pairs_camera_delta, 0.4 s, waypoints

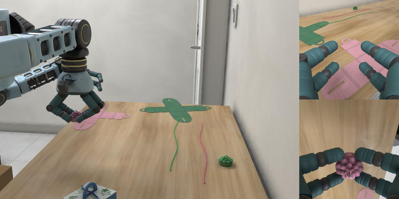R -181 59 845, -1 96 27, -99 -4 10, 12, tips 19 -13 108, 19 15 108, -19 14 108, -19 -15 108. L -209 -53 1286, 68 40 -62, -72 18 -67, 32, tips 19 24 131, 19 -24 131, -19 -24 131, -19 24 131. Base. Camera 1237, 1 -96 -27

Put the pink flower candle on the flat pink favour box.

R: position x=+0 y=+0 z=+0 grip=-3 thumb thumb_x=+0 thumb_y=+1 thumb_z=+0 index index_x=+0 index_y=-1 index_z=-1 middle middle_x=+0 middle_y=-2 middle_z=-1 ring ring_x=+0 ring_y=+2 ring_z=-1 | L: position x=+10 y=+39 z=+4 rotation rx=-0.1 ry=-1.9 rz=-0.5 grip=+1 thumb thumb_x=+0 thumb_y=+0 thumb_z=+0 index index_x=+0 index_y=+0 index_z=+0 middle middle_x=+0 middle_y=+0 middle_z=+0 ring ring_x=+0 ring_y=+0 ring_z=+0 | base forward=+0 left=+0 turn_left=+0.0
